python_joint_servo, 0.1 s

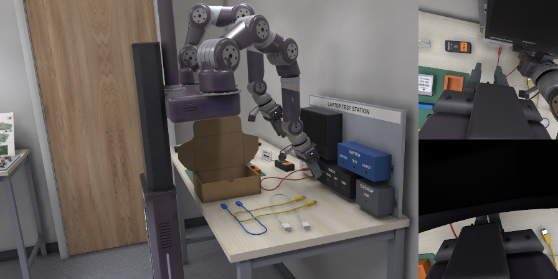R joints -24 63 41 74 26 -24 -2, 464 -56 58, 44 0 -90, -1 -100 0, 10. L joints -22 17 65 97 23 -26 -1, 393 94 199, 45 0 -89, -1 -100 0, 32. Torso joints 908. Base. Camera -247 -1296 540, 22 95 -22, 97 -25 -7
right.servo_j([-0.415, 1.104, 0.715, 1.288, 0.454, -0.425, -0.031])
right.gripper.move(0.010)
left.servo_j([-0.391, 0.302, 1.131, 1.695, 0.397, -0.459, -0.016])
left.gripper.move(0.032)
torso.move(0.908)
base.move(0.000, 0.000, 0.000)

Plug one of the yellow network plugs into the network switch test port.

right.servo_j([-0.418, 1.095, 0.720, 1.296, 0.453, -0.431, -0.028])
right.gripper.move(0.002)
left.servo_j([-0.403, 0.292, 1.131, 1.709, 0.425, -0.466, -0.005])
